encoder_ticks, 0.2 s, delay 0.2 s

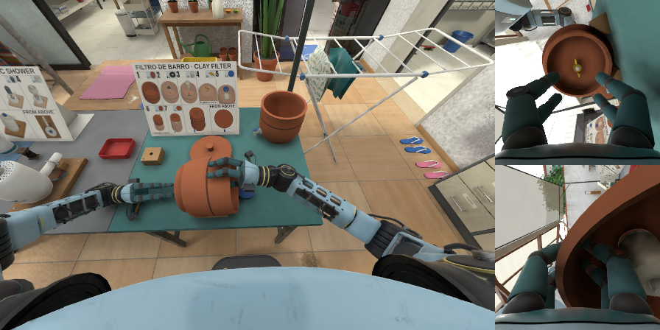R joints 17 30 -51 103 -38 41 -105, 372 86 188, 1 97 23, 0 23 -97, 1, tips 18 -8 130, 19 9 130, -19 9 130, -19 -8 131. L joints 44 63 -94 64 6 94 15, 375 267 79, -1 -99 13, 44 -12 -89, 50, tips 18 33 131, 19 -33 131, -19 -32 131, -19 34 131. Torso joints 682. Base. Camera 124 -2 589, 55 -3 -83, -5 -100 0
2241,2388,1473,3224,1612,2511,859,1,18,-8,130,19,9,130,-19,9,130,-19,-8,131,2552,2759,984,2781,2116,3119,2216,50,18,33,131,19,-33,131,-19,-32,131,-19,34,131,682,0,0,2048

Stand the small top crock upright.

2423,2472,1355,3348,1516,2354,1093,0,18,17,113,19,-28,102,-19,-27,103,-19,29,101,2551,2761,984,2784,2116,3118,2214,50,19,32,131,19,-33,131,-19,-32,131,-19,34,131,683,0,0,2048
